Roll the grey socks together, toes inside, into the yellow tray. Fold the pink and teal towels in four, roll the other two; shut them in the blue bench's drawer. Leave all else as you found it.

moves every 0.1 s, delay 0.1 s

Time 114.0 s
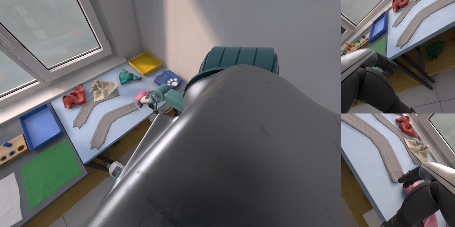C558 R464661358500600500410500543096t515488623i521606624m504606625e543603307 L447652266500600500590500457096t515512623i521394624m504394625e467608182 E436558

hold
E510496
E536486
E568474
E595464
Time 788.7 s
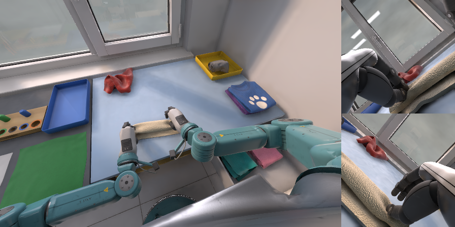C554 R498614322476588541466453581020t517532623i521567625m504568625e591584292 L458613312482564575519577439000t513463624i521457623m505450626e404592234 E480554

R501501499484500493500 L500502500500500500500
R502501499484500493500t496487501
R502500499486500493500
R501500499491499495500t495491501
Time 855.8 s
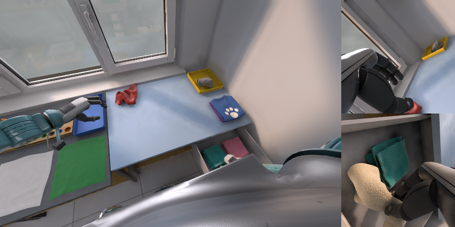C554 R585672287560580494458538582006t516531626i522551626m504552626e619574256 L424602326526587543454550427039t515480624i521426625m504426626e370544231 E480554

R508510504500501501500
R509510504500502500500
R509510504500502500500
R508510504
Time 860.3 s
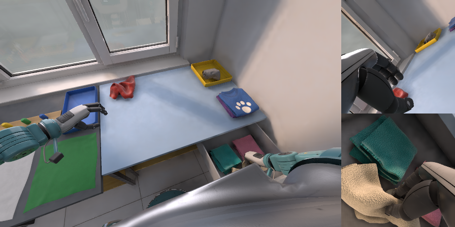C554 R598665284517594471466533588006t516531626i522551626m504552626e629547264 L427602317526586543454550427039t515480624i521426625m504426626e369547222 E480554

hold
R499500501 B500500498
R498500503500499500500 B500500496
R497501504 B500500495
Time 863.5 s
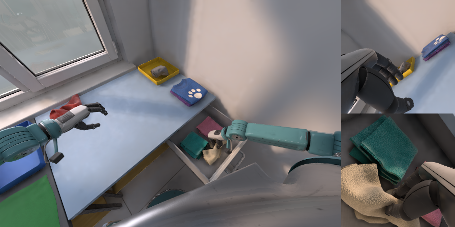C554 R561665314527594480434533567006t516531626i522551626m504552626e616572275 L427602317526587543454550427039t515480624i521426625m504426626e369547221 E480554

R487500506500496500500 B500500485
R488500505500497500500 B500500486
R490500505500498501500 B500500487
R491500504500498501500 B500500488
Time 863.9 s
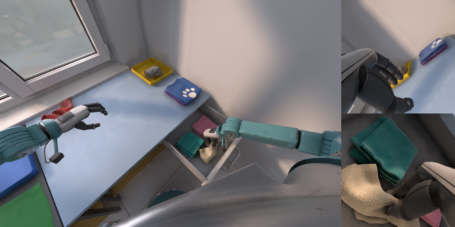C554 R556665317528594482431533564006t516531626i522551626m504552626e613576277 L427602317526587543454550427039t515480624i521426625m504426626e369547221 E480554

R492501503500498500500 B500500490
R493501503500498500500 B500500492
R495500502 B500500494
R496500501500499500500 B500500495
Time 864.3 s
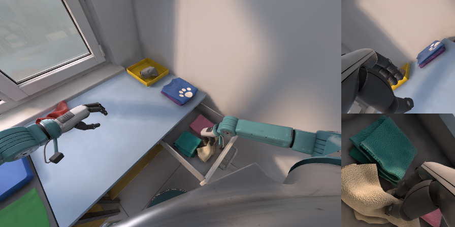C554 R553665318528594483429533562006t516531626i522551626m504552626e611578278 L427602317526587543454550427039t515480624i521426625m504426626e369547222 E480554

B500500497
R499500501
R499500501 B500500499
R498500501500499500500
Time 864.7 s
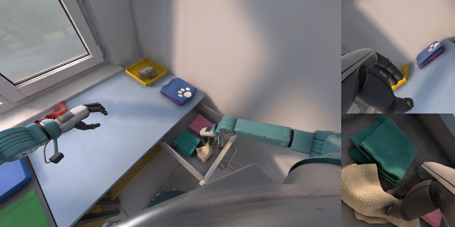C554 R552665319529594483428533561006t516531626i522551626m504552626e610579278 L427602317526587543454550427039t515480624i521426625m504426626e369547222 E480554

R498500501 B500500498
R497500501 B500500496
R497500501 B500500495
R496500502500499500500 B500500495
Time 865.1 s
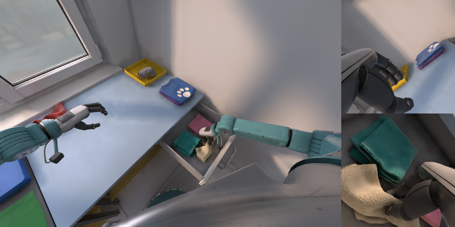C554 R551665319529594483428533561006t516531626i522551626m504552626e609579278 L427602317526587543454550427039t515480624i521426625m504426626e369547222 E480554

R495500502500498500500 B500500494
R494501502500498500500 B500500492
R493501502500498500500 B500500491
R492500503 B500500491
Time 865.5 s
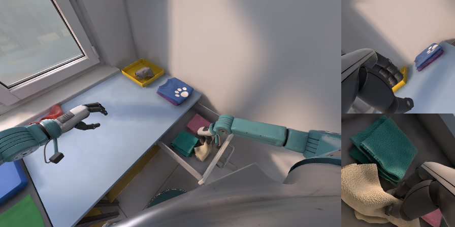C554 R549665320529594484426533559006t516531626i522551626m504552626e608581279 L427602317526587543454550427039t515480624i521426625m504426626e369547221 E480554

R492500503500498500500 B500500490
R491500503500497501500 B500500489
R490500503500497501500 B500500489
R490500503500498500500 B500500488
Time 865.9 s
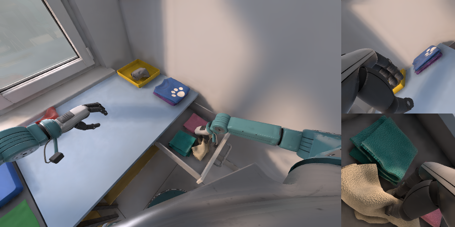C554 R545665321529594485424533556006t516531626i522551626m504552626e605582281 L427602317526587543454550427039t515480624i521426625m504426626e369547221 E480554

R489500503500498500500 B500500487
R488500504500497500500 B500500486
R488500504500497500500 B500500486
R488500504500497500500 B500500485
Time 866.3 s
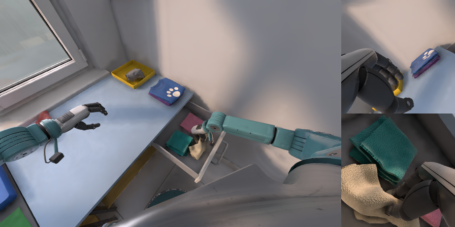C554 R540665323530594486422533553006t516531626i522551626m504552626e602584283 L427602317526587543454550427039t515480624i521426625m504426626e369547221 E480554

R487500504501496500500 B500500484
R486501503501496500500 B500500484
R486500503500497500500 B500500484
R486500503500497500500 B500500484
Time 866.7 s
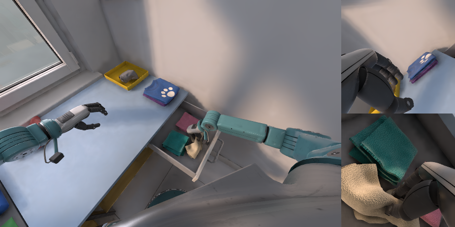C554 R535665324531594488420533550006t516531626i522551626m504552626e597587284 L427602317526587543454550427039t515480624i521426625m504426626e369547221 E480554

R485500503500496501500 B500500483
R485500503500496501500 B500500482
R485500503500496500500 B500500482
R485500503500496500500 B500500483
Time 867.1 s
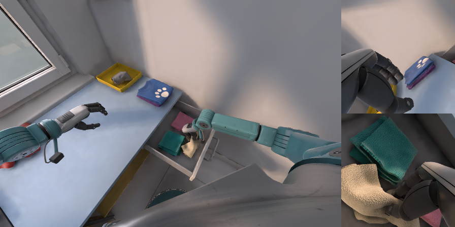C554 R528665326531594489417533545006t516531626i522551626m504552626e593589287 L427602317526587543454550427039t515480624i521426625m504426626e369547221 E480554

R485501502500496500500 B500500483
R485500502500496500500 B500500482
R485500502500497500500 B500500482
R484500502500497500500 B500500483
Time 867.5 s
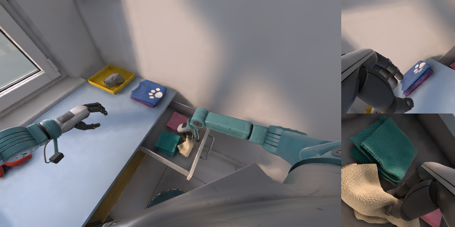C554 R522665327532594491415533540006t516531626i522551626m504552626e587591289 L427602317526587543454550427039t515480624i521426625m504426626e369547221 E480554

R485500502500496500500 B500500483
R485500501500496500500 B500500483
R485500501500496501500 B500500483
R486500501500497501500 B500500484
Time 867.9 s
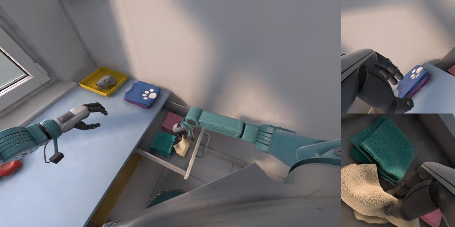C554 R515665327533594493413533536006t516531626i522551626m504552626e582592291 L427602317526587543454550427039t515480624i521426625m504426626e369547221 E480554

R486500501500497500500 B500500484
R486500500500497500500 B500500484
R487501500500497500500 B500500485
R488500500500497500500 B500500486
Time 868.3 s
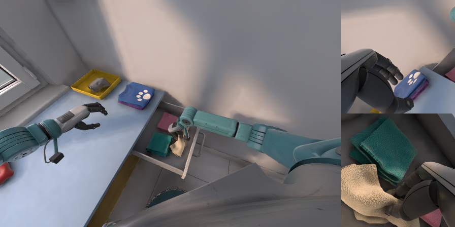C554 R510665328533594494411533532006t516531626i522551626m504552626e577593292 L427602317526587543454550427039t515480624i521426625m504426626e369547221 E480554

R488500500500497500500 B500500486
R488500500500497500500 B500500487
R489500500500497500500 B500500488
R490500500500497500500 B500500488
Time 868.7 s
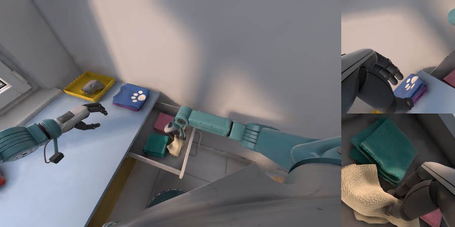C554 R505665328533594495410533528006t516531626i522551626m504552626e573594293 L427602317526587543454550427039t515480624i521426625m504426626e369547221 E480554

R491500500 B500500489
R491500499500498501500 B500500490
R492500499500498501500 B500500491
R493500500500498500500 B500500492
